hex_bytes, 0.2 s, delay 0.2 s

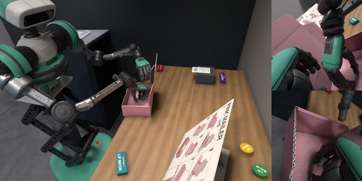R -44 631 822, -3 100 -5, 62 6 79, 21, tips 15 29 125, 21 64 125, 4 66 125, -12 66 122, -27 67 109. L -5 529 882, 12 91 -40, -26 42 87, 37, tips 15 -21 124, 21 -73 125, 4 -72 125, -13 -73 121, -28 -77 109. Base. Camera 649, -5 57 82, 100 9 0

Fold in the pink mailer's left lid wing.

7B77C77867AD80F74198B80080080080080080080080080080080080080080080087978467F72F7BC6C99CD80080080080080080080080080080080080081080E800800800800
